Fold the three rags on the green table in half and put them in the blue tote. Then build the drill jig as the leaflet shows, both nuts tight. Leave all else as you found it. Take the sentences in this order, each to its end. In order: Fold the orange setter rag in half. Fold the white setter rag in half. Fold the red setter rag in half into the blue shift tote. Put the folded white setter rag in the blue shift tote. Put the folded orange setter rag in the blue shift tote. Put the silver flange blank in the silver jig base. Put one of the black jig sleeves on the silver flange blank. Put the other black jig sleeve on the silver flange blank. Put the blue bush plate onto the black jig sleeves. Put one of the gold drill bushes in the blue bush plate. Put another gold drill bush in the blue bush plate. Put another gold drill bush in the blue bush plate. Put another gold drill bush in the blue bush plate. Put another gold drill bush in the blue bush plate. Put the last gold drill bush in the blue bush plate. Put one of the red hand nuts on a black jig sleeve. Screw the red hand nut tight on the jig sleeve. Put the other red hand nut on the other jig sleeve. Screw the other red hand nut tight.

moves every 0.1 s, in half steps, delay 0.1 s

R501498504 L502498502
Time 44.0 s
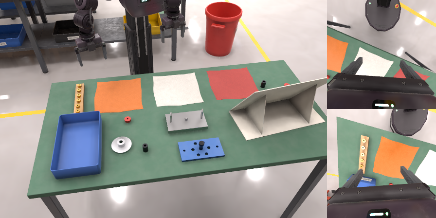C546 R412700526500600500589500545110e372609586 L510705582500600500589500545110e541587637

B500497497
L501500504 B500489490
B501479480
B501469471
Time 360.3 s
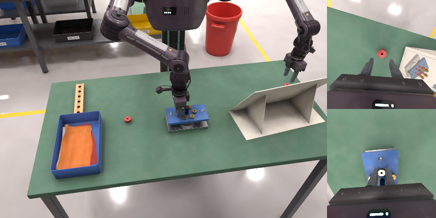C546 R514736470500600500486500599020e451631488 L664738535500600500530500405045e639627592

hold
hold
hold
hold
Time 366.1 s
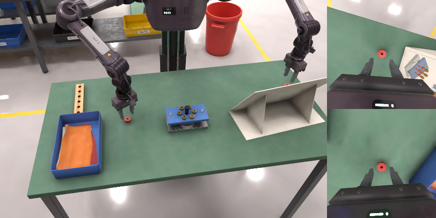C546 R452745477500600500421500439047e402631510 L664738535500600500530500405045e639627591

R500520502
R498522502e507518495
R498520502e502522500
R498516502e502518500
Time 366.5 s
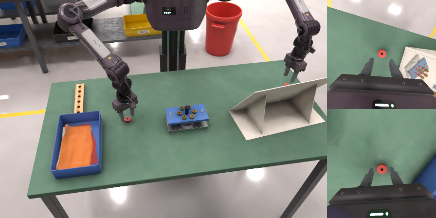C546 R452749477500600500421500439047e403634510 L664738535500600500530500405045e639627591

R499512504e502514500
R500508502
hold
R498500502
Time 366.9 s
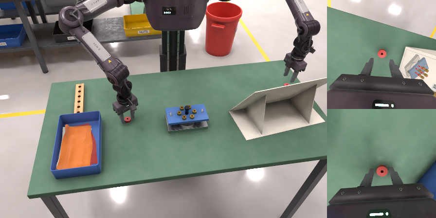C546 R452752477500600500421500439047e404637510 L664738535500600500530500405045e639627591

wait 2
R498500502500500500460
R500500502500500500460
R500500502500500500460
hold
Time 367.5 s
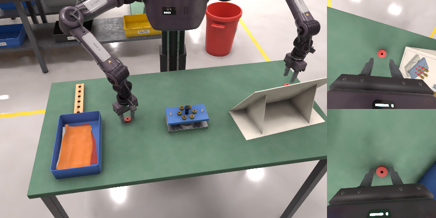C546 R452753477500600500421500439044e404637510 L664738535500600500530500405045e639627591

R498498502500500500463
hold
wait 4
R500488502500494500500
R500474502500490500500
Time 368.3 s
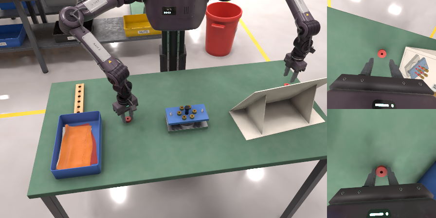C546 R452752477500600500421500439031e404637510 L664738535500600500530500405045e639627591

R502460500500484500500
R506452501500478498500
R510448500500472498500
R516448499500468500500
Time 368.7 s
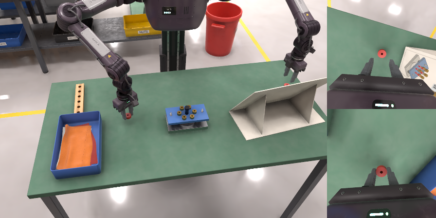C546 R453745477500600500429500429031e402633511 L664739535500600500530500405045e639627591

R521454498500466500500
R523462499500466500500
R525468497500466500500
R529472498500466500500
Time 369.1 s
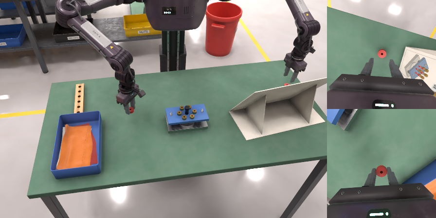C546 R458734476500600500449500414031e403628510 L664739535500600500530500405045e639627591

R531476498500466500500e525482479
R529480498500464500500e525480479
R531482496500464500500
R531484496498466500500
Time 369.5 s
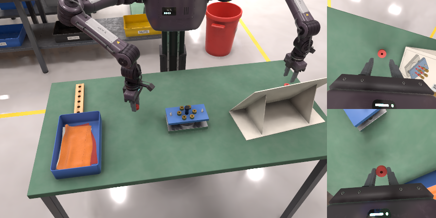C546 R465729475500600500474500403031e407624506 L664738535500600500530500405045e639627592

R531486496498466500500
R533486497500466498500
R535488497500466498500
R535490497500466500500
